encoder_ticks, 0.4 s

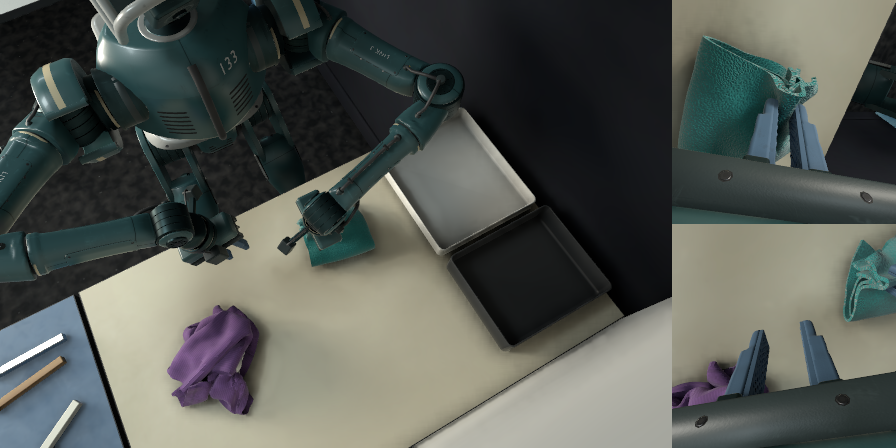R joints 109 43 -114 130 -84 54 -94, 331 -78 879, 0 32 -95, 5 95 32, 30. L joints 89 32 -101 108 105 -85 -17, 343 94 832, -33 1 -94, -94 1 33, 12. Torso joints 317. Base. Camera 747 -44 1807, -36 17 -92, 47 88 -2
3287,2541,752,3530,1093,2668,974,30,3060,2408,902,3273,3239,1081,1858,12,317,0,0,2048

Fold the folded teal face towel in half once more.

3187,2592,754,3559,1004,2501,998,30,3060,2407,902,3272,3240,1081,1857,7,317,0,0,2048
